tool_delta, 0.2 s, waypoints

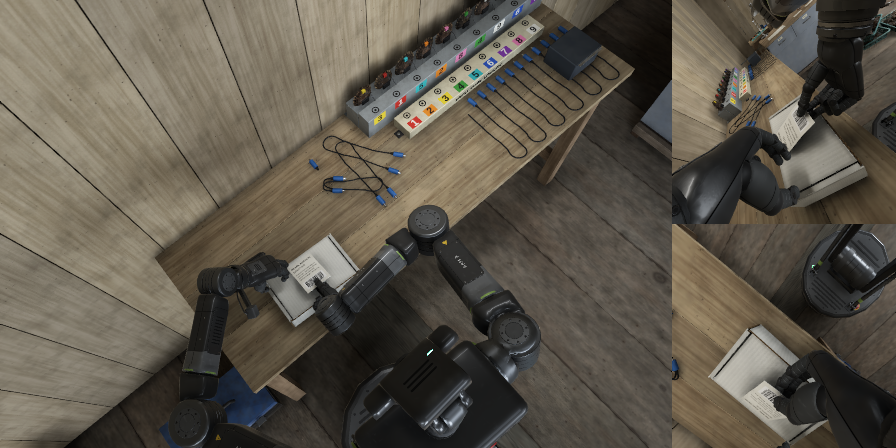R -164 1370 404, -54 41 74, 34 91 -26, 0, tips 15 40 124, 24 53 125, 6 50 125, -10 43 56, -22 42 51. L -282 1358 408, 0 100 -1, -77 0 -64, 36, tips 15 -21 125, 23 -72 125, 6 -73 125, -10 -40 66, -22 -39 60. Base. Camera 1484, -8 92 39, 100 9 0

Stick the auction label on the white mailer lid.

R500510504500500499500t499509497i500498499m500496498r500500500l500500500 L490483504500499501499t500500500i500500500m500500500r499500500l500500501
